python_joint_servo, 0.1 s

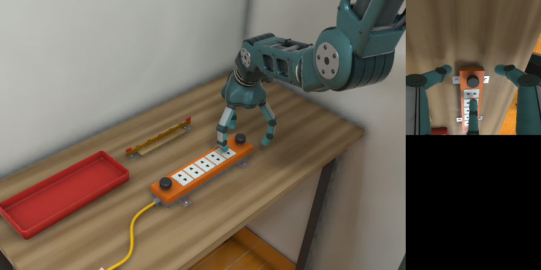R joints 18 5 67 -7 -38 -169, 406 -113 49, -10 4 -99, -90 42 11, 93, tips 0 -55 153, 48 27 153, -48 27 153. Torso joints 845. Base. Camera -174 577 733, 57 -56 -61, -67 -74 5
arm.servo_j([0.316, 0.079, 1.170, -0.114, -0.663, -2.951])
arm.gripper.move(0.093)
arm.move_thumb(0.000, -0.055, 0.153)
arm.move_index(0.048, 0.027, 0.153)
arm.move_middle(-0.048, 0.027, 0.153)
torso.move(0.845)
base.move(0.000, 0.000, 0.000)

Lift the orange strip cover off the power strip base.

arm.servo_j([0.316, 0.078, 1.176, -0.114, -0.668, -2.952])
arm.gripper.move(0.095)
arm.move_thumb(0.000, -0.056, 0.152)
arm.move_index(0.049, 0.028, 0.153)
arm.move_middle(-0.048, 0.027, 0.152)
